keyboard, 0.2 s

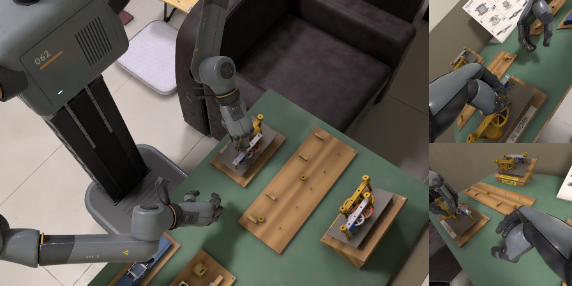R -102 1095 420, 7 74 67, 95 16 -28, 30, tips 17 23 123, 26 70 125, 6 70 125, -15 71 121. L -11 1069 575, 3 100 -3, -47 4 88, 5, tips 18 -35 123, 24 -56 124, 6 -58 124, -13 -40 61. Base. Camera 1158, -6 88 47, 100 7 0

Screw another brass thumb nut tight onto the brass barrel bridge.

L> a1 f1 w1 e12 x5 ring 0 0 -1
